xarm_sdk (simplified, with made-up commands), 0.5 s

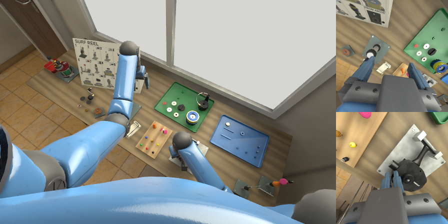R 314 -22 64, 1 0 -100, 43 -90 1, 11. L 619 235 215, 0 0 -100, 0 -100 0, 94. Base. Camera 101 8 895, 48 6 -88, 12 -99 0
right.set_servo_cartesian([314.3, -21.6, 63.7, 179.6, -0.3, 25.7])
right.set_gripper_position(102)
left.set_servo_cartesian([619.0, 234.9, 214.7, -180.0, 0.3, 0.0])
left.set_gripper_position(850)
base.move(0.0, 0.0, 0.0)

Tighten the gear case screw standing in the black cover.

right.set_servo_cartesian([300.9, -31.0, 63.9, 179.9, 0.1, 25.6])
right.set_gripper_position(92)
left.set_servo_cartesian([615.8, 235.1, 217.0, -180.0, 0.0, 0.0])
base.move(-1.6, 0.0, 0.0)
